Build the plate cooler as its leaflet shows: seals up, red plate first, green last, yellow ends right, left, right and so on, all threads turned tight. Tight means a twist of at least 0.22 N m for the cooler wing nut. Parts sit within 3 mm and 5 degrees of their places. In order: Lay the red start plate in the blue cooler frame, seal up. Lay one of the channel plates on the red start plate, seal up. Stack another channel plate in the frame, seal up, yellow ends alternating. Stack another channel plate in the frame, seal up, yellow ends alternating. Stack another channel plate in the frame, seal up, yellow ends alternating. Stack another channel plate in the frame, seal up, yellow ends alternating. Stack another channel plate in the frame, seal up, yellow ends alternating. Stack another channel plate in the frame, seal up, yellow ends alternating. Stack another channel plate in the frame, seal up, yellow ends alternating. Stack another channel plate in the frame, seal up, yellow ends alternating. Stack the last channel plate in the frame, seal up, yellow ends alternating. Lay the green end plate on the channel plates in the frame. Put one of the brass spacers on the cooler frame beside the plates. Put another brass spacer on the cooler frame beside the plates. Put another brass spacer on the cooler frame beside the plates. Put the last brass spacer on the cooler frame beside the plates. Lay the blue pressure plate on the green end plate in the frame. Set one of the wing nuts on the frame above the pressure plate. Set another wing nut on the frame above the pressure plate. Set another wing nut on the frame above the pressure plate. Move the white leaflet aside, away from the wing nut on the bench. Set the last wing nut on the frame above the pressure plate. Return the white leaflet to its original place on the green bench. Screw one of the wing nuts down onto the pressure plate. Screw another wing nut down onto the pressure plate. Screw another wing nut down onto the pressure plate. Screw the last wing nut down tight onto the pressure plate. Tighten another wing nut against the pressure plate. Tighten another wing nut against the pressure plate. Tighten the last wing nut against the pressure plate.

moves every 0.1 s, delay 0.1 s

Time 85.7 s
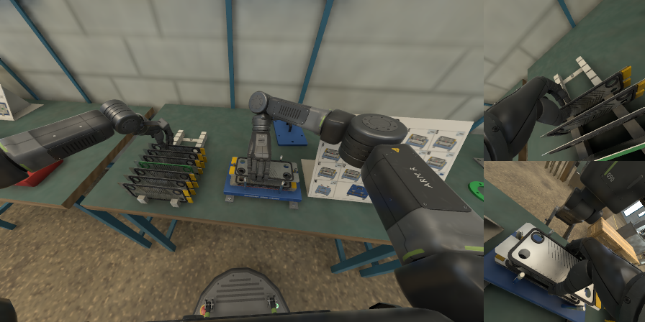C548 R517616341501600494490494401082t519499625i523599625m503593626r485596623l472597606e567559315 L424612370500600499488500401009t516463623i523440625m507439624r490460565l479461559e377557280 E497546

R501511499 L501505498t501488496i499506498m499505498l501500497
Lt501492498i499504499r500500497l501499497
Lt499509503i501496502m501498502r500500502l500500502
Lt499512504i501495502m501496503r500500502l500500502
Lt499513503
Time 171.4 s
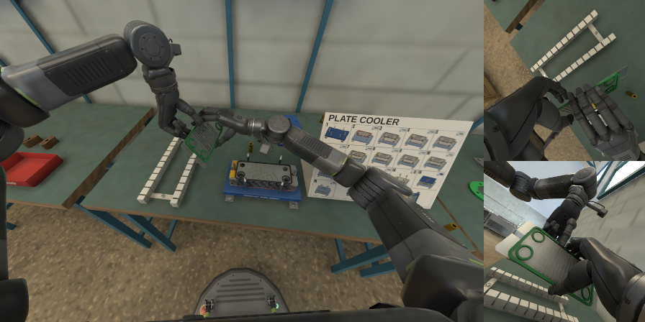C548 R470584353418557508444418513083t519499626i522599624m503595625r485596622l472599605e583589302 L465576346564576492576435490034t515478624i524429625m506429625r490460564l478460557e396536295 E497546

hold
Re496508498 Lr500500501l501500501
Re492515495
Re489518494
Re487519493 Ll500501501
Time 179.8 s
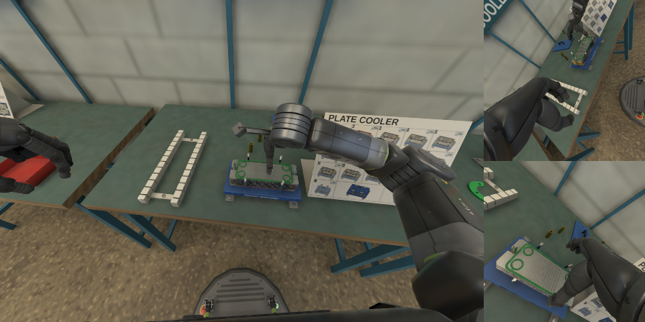C548 R520595340501600502508498600096t515483620i521611621m504612622r487612618l472609599e593572304 L413558291500600500431500428034t515478624i524429625m506429625r490460566l478461560e360554223 E497546

hold
R501498500
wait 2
Rm500498501
Rt500501501i498499501m500483501r500491502l500499501
Rt500503502i496497502m500452490r500460499l501481508
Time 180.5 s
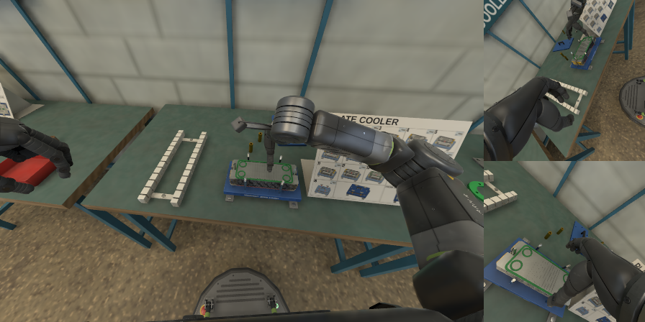C548 R520593340501600502508498600096t515483620i521611621m504611622r487612618l472609599e593569305 L413558291500600500431500428034t515478624i524429625m506429625r490460566l478461560e360554223 E497546

Rt500505503i495495503m501439467r502433474l505446501
Rm502452454r502442453l507433474
Rm502478464r502469451l506452456
Rr501493471l503482462
Rm500499494l500499483
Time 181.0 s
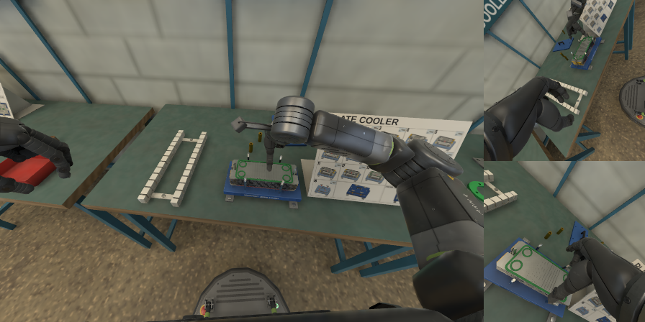C548 R520593340501600502508498600072t515488623i516604624m506544578r489541572l478539572e593569305 L413558291500600500431500428034t515478624i524429625m506429625r490460566l478461560e360554223 E497546

Rl501500496
R500501505t500505501i499495501l501500496
R498505513t500511501i499489501r500500499
R494510526500501500500t500515501i500488501
R491515541500502501500t500513500
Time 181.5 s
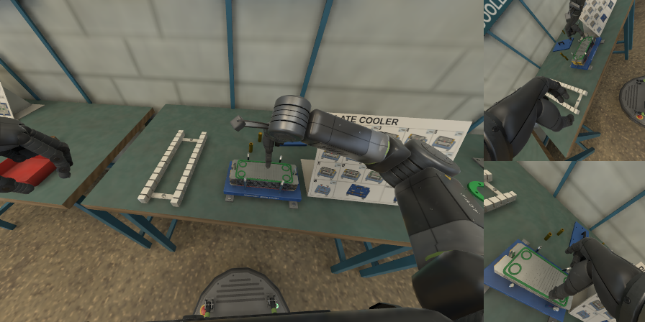C548 R518595346501600502508498600055t515498624i515593626m506544574r490540566l479539560e591570306 L412558291500600500431500428034t515478624i524429625m506429625r490460566l478461560e360554223 E497546

R489519551500502501500t500512500i500492499 L501500501
R488521556t500513500i500490499e476503510
R488521556500502500500t500512500i500490500e472501511
R489520556500502501500t500505500i500495500e469501511
R490522549t500503500i500495500
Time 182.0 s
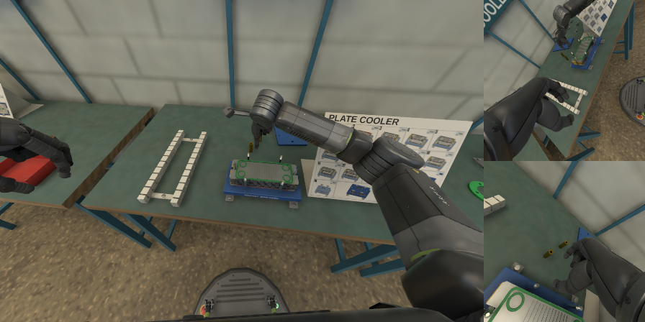C548 R512606375500600499511501599032t515515624i515580625m506544574r490540566l479539559e577571311 L413558291500600500431500428034t515478624i524429625m506429625r490460566l478461560e360554223 E497546

R492523537501501501500t500498500i500499500
R496522522t500503500i500494500m500500499r500501499
R499517509t500501500i500498500m500499500r500501500
R501509502t500504500i500496500
R501503499t500501500i500501500m500500501r500500501
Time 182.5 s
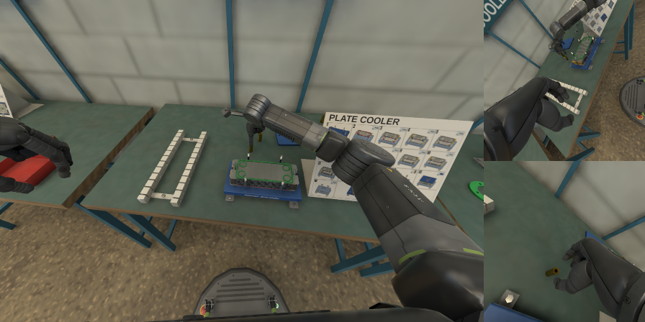C548 R510616385500600500512500599028t515517624i515576625m506543574r490540566l479539559e570574312 L413558291500600500431500428034t515478624i524429625m506429625r490460566l478461560e360554223 E497546

R501500499
Ri500501500
hold
R501501500t500505500i500495500
R501505499
R501510499i500495500
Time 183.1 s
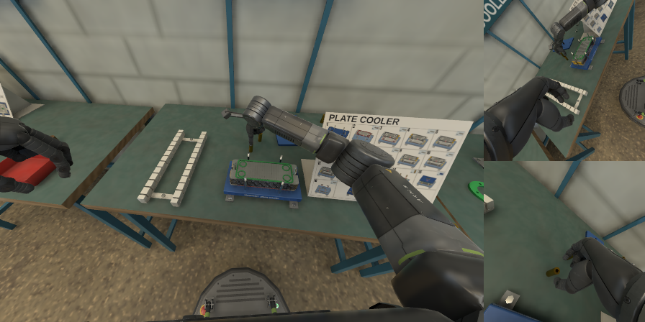C548 R510616386500600500512500599026t515518624i515576625m506544575r490540566l479539559e570575312 L413558291500600500431500428034t515478624i524429625m506429625r490460566l478461560e360554223 E497546

R501515499t500504500i500495500
R501515499t500504500i500495500
R501512499t500504500i500495500
R501507499t500504500i500495500
Rt500504500i500495500
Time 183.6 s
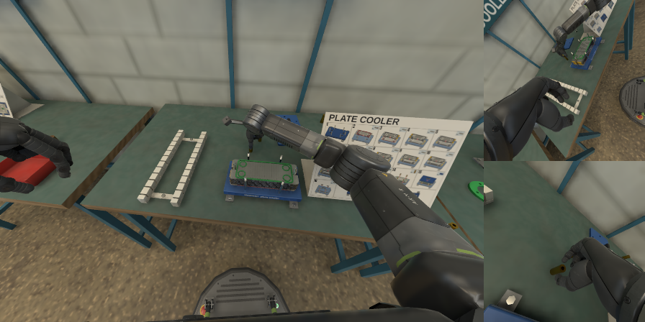C548 R510624385500600500512500599016t515525624i516568626m506544575r490540566l479539559e569578311 L413558291500600500431500428034t515478624i524429625m506429625r490460566l478461560e360554223 E497546

Rt500504500i500495500
Rt500505500i500495500
Rt499504500i500494500
Rt499505500i500494500
Rt500501499i500498499
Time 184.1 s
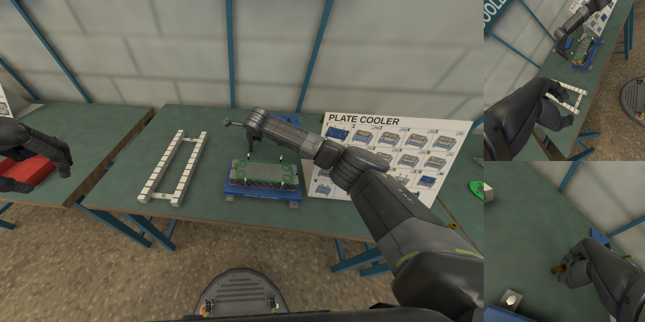C548 R510624385500600500512500599007t515531625i516561626m506544575r490540566l479539559e569579311 L413558291500600500431500428034t515478624i524429625m506429625r490460566l478461560e360554223 E497546

R501498500t501507498i501493498m500500499r500500499
R501494500t501512496i502488495m500500497r500500497l500500498
R501486499t502515495i503486495l501500497
R501479496500496500500i502487495m500500497r500500497e506488502
R500472492500488500500t502515495m500500497r500500497l501501497
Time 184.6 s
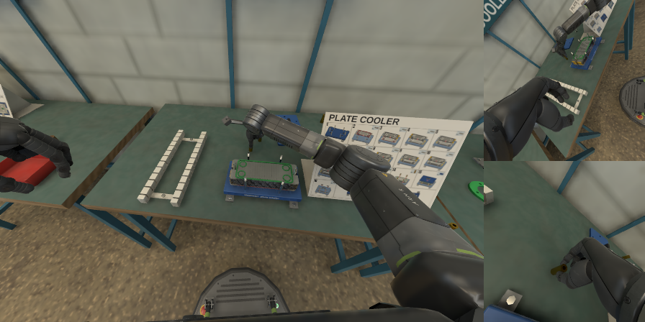C548 R510622385500600500512500599004t515532624i516559625m506544572r490540564l479539558e570578311 L413558291500600500431500428034t515478624i524429625m506429625r490460566l478461560e360554223 E497546

R499471486500478500500t502515496i502487495m500500497r500500497
R498472479500468500500m500500497r500500497l500500498
R498474475500461500500m500500497r500500497l500500498
R497475474500458500500
R497475473499457500500i501486495m500500497r500501497l500501498
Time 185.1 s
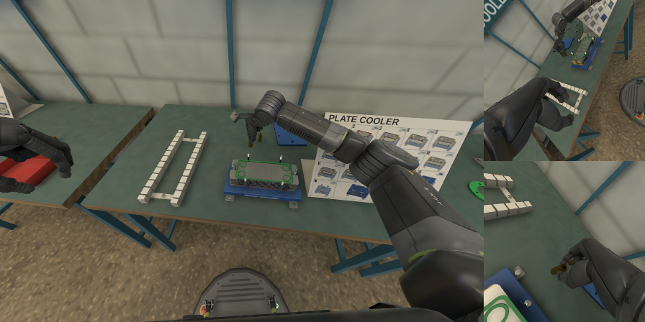C548 R508608377500600500468500595004t515533624i517559625m506544568r490540560l479539554e581573309 L413558291500600500431500428034t515478624i524429625m506429625r490460566l478461560e360554223 E497546

R497475473499457500500
R497475474500457501500m500500497l500501498e508490499
R496476474499457501500
R497481477499462501500m500501498r500501499l500501499
R498490481499470501500
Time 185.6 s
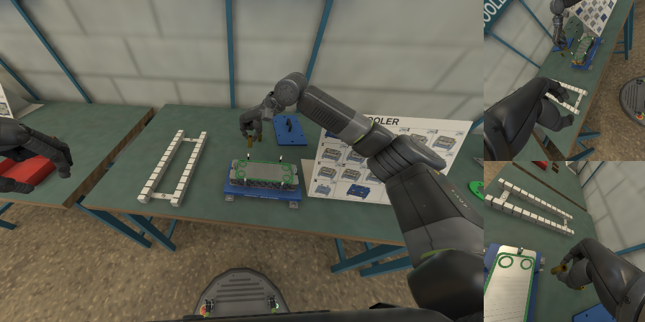C548 R506596363501600501410500543004t515533624i516559625m506544564r490541557l478541551e587568308 L412558291500600500431500428034t515478624i524429625m506429625r490460566l478461560e360554223 E497546

R499499487499480500500
R500505494499490500500t503514495m500500499r499502499
R501506498
hold
hold
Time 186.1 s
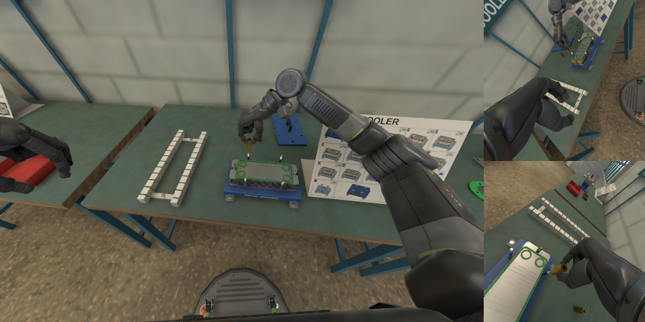C548 R505595357500600500401500513004t516533624i516559625m506545563r490543556l478541551e585569309 L413558291500600500431500428034t515478624i524429625m506429625r490460566l478461560e360554223 E497546

hold
R501501499501500501500
R501503499501500502500
R501506499501500502500
R501509499
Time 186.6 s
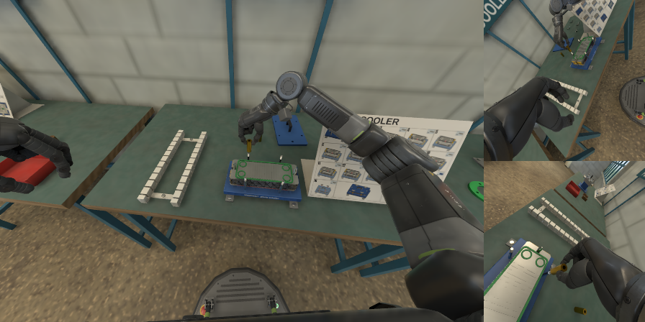C548 R505596357499600500401499513004t516533624i516559625m506545563r490543556l478541551e586570308 L413558291500600500431500428034t515478624i524429625m506429625r490460566l478461560e360554223 E497546

R501513499500500501500
R501515499
R501521499
R501527500
R501529500
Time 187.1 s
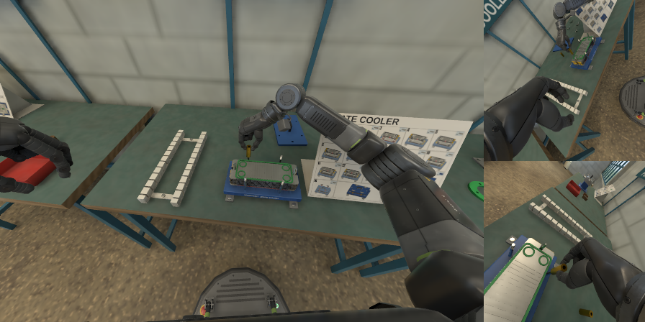C548 R505604357497600501401497513004t516533624i516559625m506545563r490543556l478541551e586575307 L413558291500600500431500428034t515478624i524429625m506429625r490460566l478461560e360554223 E497546

R501527499e501510496
R501519499
R501510500
R501504500
hold
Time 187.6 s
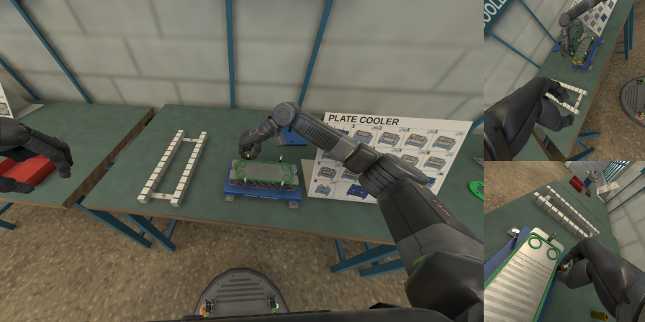C548 R505617357497600501401497513004t516533624i516559625m506545563r490543556l478541551e587580305 L413558291500600500431500428034t515478624i524429625m506429625r490460566l478461560e360554223 E497546

hold
Rt501511497i502490497
Rt500504499i500496499
Rt500499500i500501500
Rt500499500
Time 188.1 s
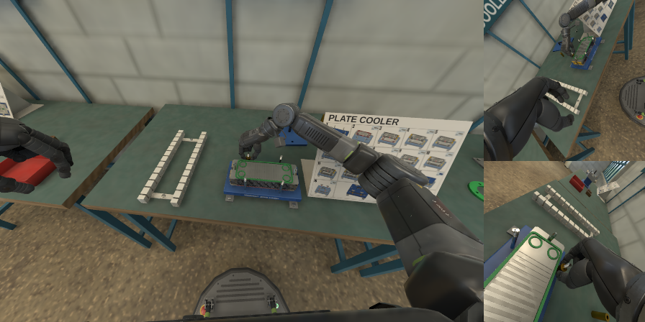C548 R505617357497600501401497513006t515532624i515560626m506545563r490543556l478541551e587580305 L413558291500600500431500428034t515478624i524429625m506429625r490460566l478461560e360554223 E497546

Rt501498500i500502500
Rt501498500i500502500
Rt500494500i499507500m500500502r500499501l500499501
Rt499489500i499512500r500499502l501498503
Rt499489500i499513500m500499507r500498506l501498505
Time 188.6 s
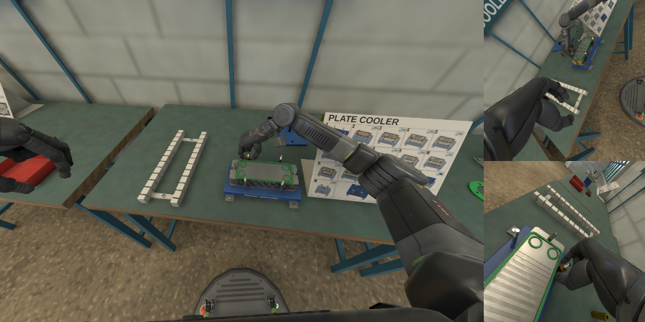C548 R505617357497600501401497513013t516527624i515565626m506545563r490543556l478541551e587580305 L413558291500600500431500428034t515478624i524429625m506429625r490460566l478461560e360554223 E497546

Ri500509500m500497506r500499504
Rm500499508r500499507
Rr500499505l500500502
Rm500501504
Rl500500502
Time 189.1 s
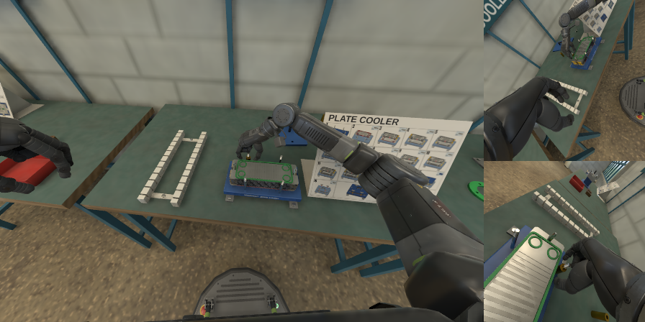C548 R505617357497600501401497513027t515518624i515576626m506543573r490540565l478539557e587580305 L413558291500600500431500428034t515478624i524429625m506429625r490460566l478461560e360554223 E497546

R501499499m500500502r500500501
R501496499l501500502
R501492499
R501482500
R502474502500502500500
R504475510500510500500
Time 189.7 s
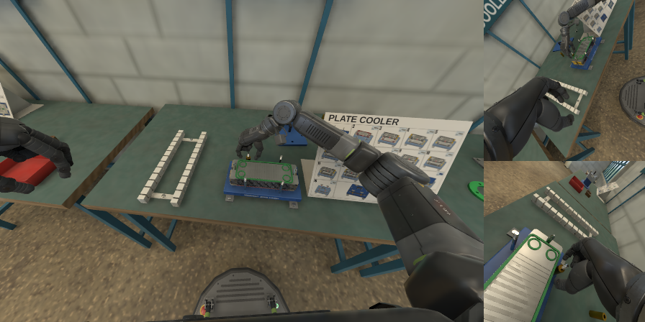C548 R505613357497600501401497513027t515518624i515577626m506543575r490540566l479539559e587578305 L413558291500600500431500428034t515478624i524429625m506429625r490460566l478461560e360554223 E497546

R508482519500519500500
R512491531500530500500
R515499540500538499500
R516504543500542499500
R516505545500543500500e490491507
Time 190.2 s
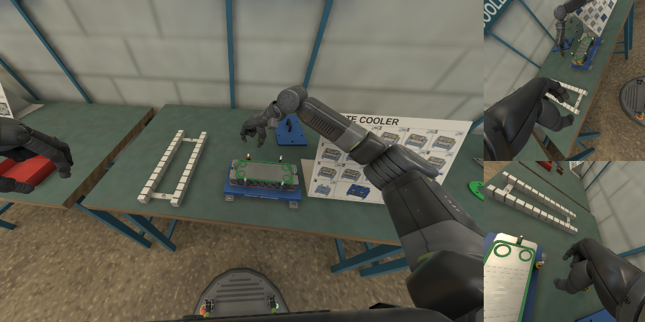C548 R509606370499600501414498552027t515518624i515577626m506543575r490540566l479539559e587573307 L413558291500600500431500428034t515478624i524429625m506429625r490460566l478461560e360554223 E497546

R516505545500543500500
R516505545500544499500
R516506543500543499500
R515507541501540499500
R512512533501532499500
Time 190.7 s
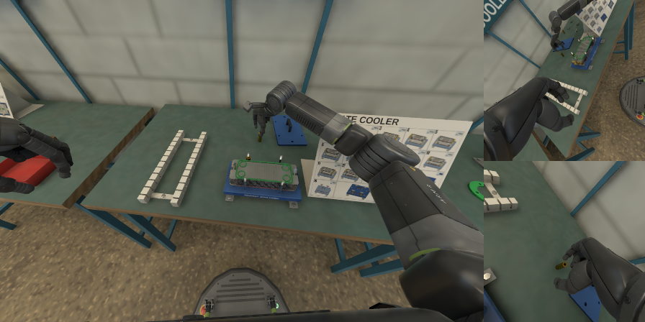C548 R518609394500600500477500597027t515518624i515577626m506543575r490540566l479539559e576570312 L412558291500600500431500428034t515478624i524429625m506429625r490460566l478461560e360554223 E497546

R508516522500522500500
R505515511500512500500
R503511502501504499500
R502507499
hold
